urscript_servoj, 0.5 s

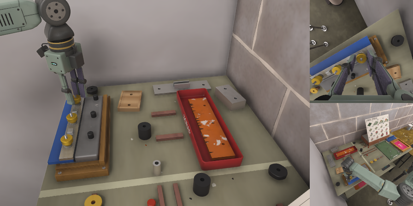R joints -45 112 94 77 68 91 -126, 811 56 82, 0 0 -100, 100 9 0, 32. Torso joints 618. Base. Camera 391 -442 484, 71 39 -59, 47 -88 -3
servoj([-0.7928, 1.9527, 1.6429, 1.3455, 1.1813, 1.5890, -2.2008])
rq_move(188)
set_torso([0.618])
set_base([0.000, 0.000, 0.0000])

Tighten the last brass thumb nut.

servoj([-0.7961, 1.9017, 1.5762, 1.3454, 1.2462, 1.6394, -1.4301])
rq_move(217)
